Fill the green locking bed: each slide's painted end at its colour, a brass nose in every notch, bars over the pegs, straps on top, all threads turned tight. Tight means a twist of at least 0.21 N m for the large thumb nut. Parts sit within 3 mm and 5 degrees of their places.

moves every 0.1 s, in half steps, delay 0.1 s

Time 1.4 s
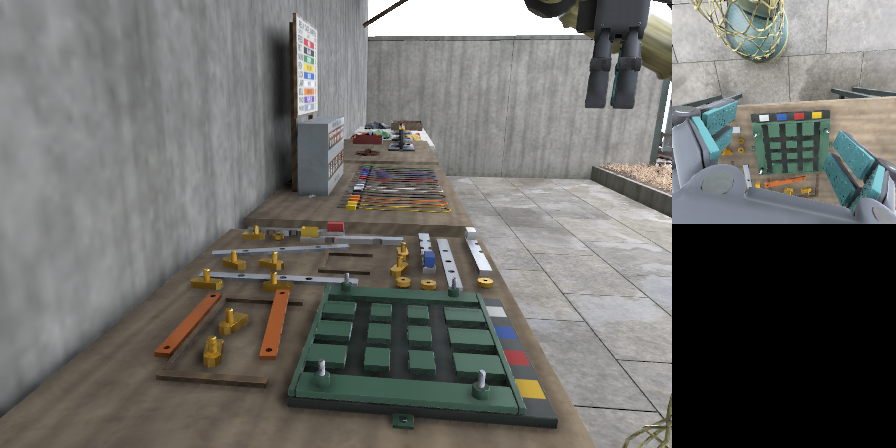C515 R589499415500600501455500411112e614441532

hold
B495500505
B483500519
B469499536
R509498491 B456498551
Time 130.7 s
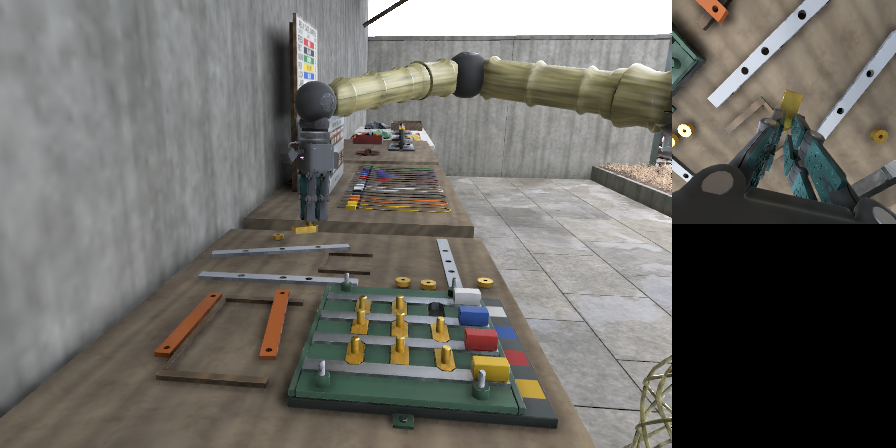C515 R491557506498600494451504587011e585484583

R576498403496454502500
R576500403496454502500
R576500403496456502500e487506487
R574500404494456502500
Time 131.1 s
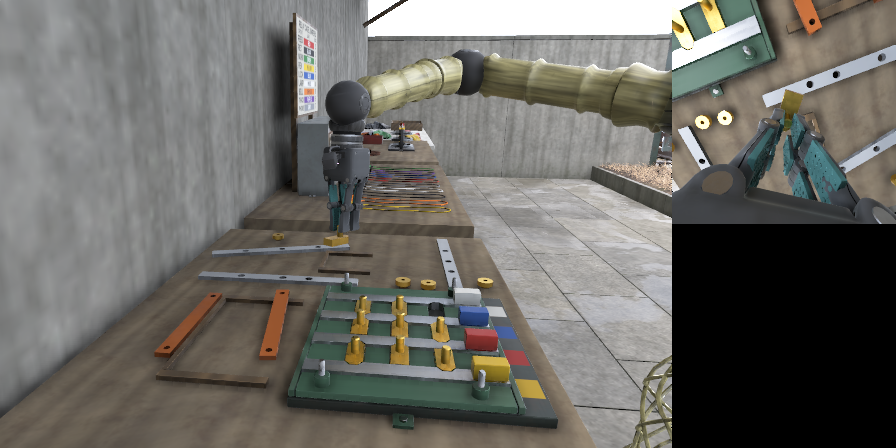C515 R507557485498600492425504566011e584482582

R576500403494458502500
R576498403496460504500
R576498401496460504500
R574500402496462504500
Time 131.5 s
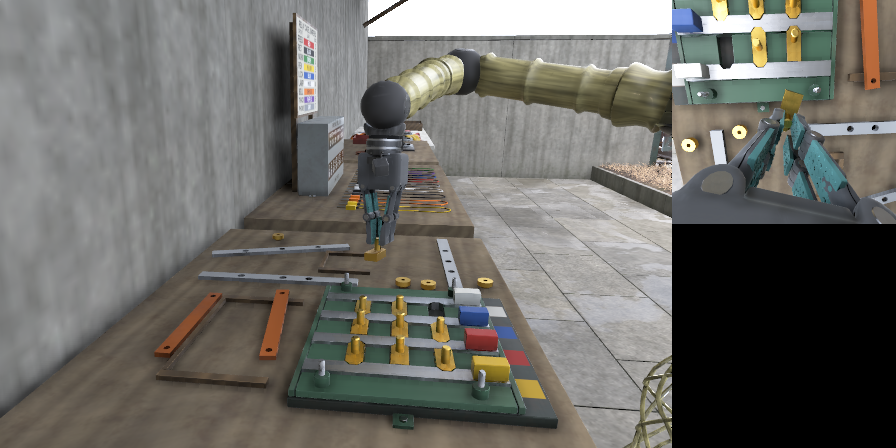C515 R524557465498599489408502540011e580482577

R574502404496466504500e468500458
R569510414496472502500e468506456
R558526427498478502500e468510456
R540536449498486502500
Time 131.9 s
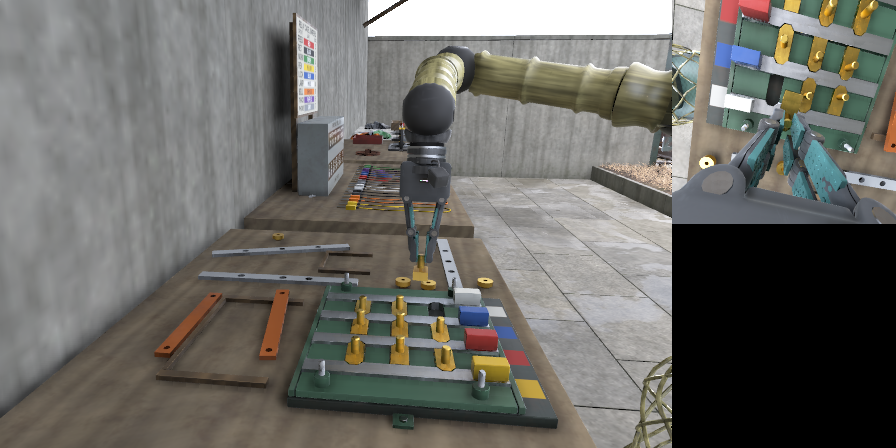C515 R539559446498599487401500517011e573481568

R522544474
R507534491498498498500
R502516500
hold
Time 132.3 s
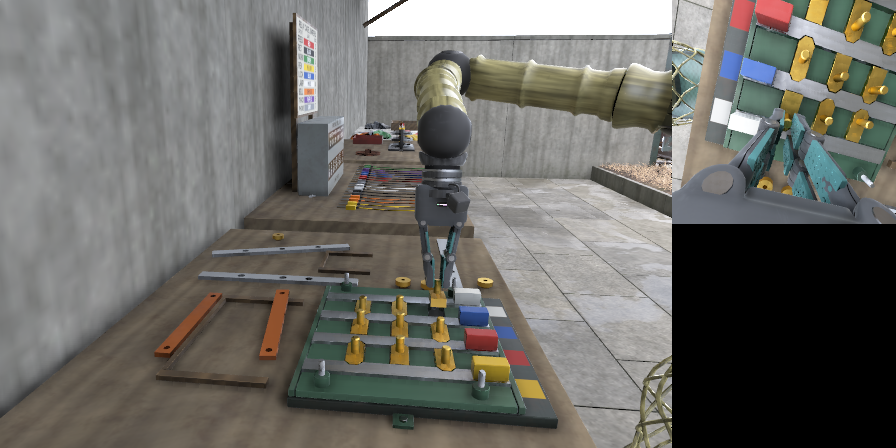C515 R543567440499599486401500512011e569484563

hold
hold
R500502498502500502500
R502508498502502502500
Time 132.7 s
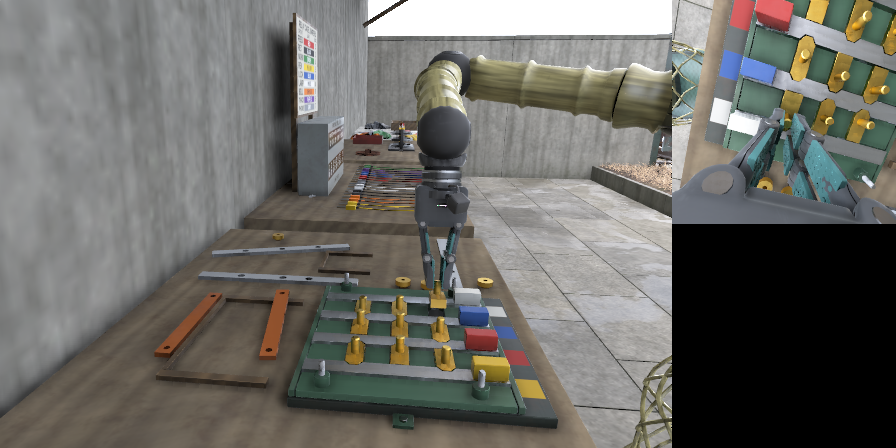C515 R543567440499599486401500512011e569485563

R502510498
R502510500
R500508504
R500504506502500500500
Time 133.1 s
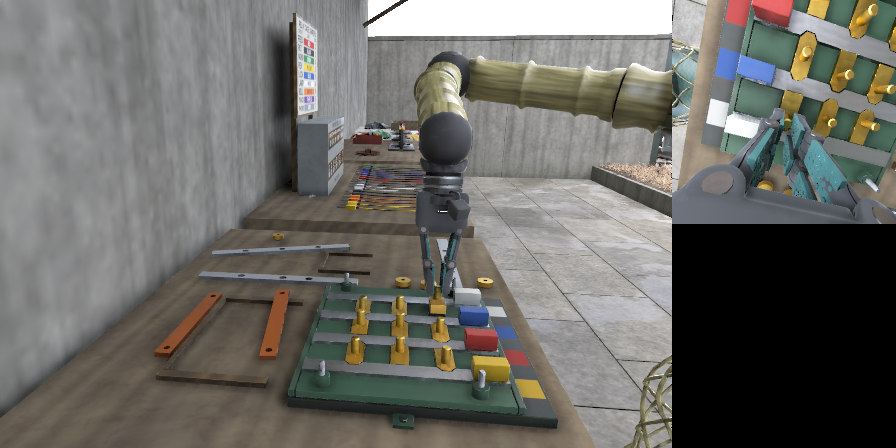C515 R543570440498599487401499513011e569485562

R500504502508500499500
R500508496514500499500
R499512492518500499500
R501512490518500499500
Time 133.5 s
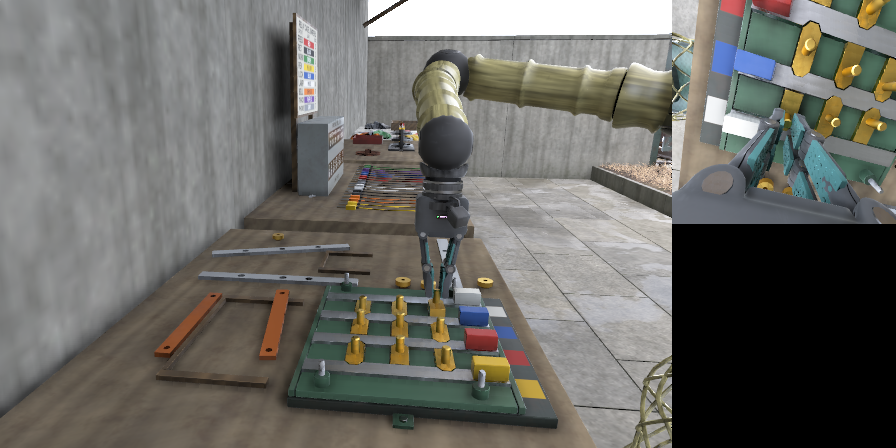C515 R543572440499600495401499513012e567484559

R501506492512500499500
hold
hold
hold
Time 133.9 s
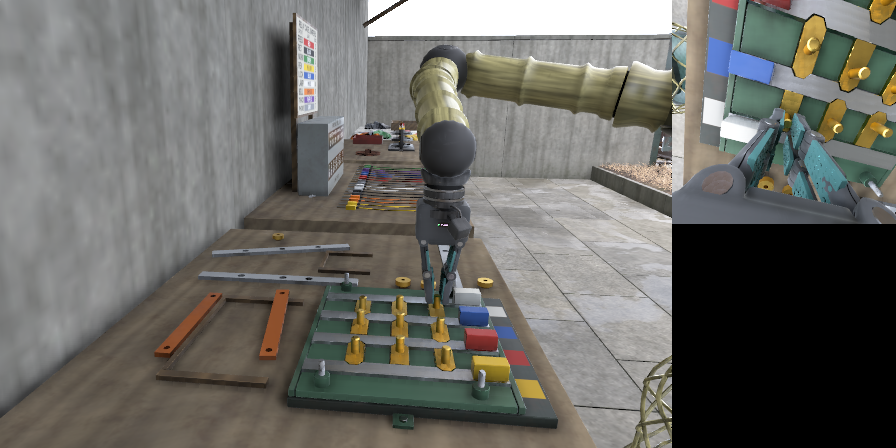C515 R543573439499600502401499513011e564483552

hold
R500500500500500500514
hold
hold
hold
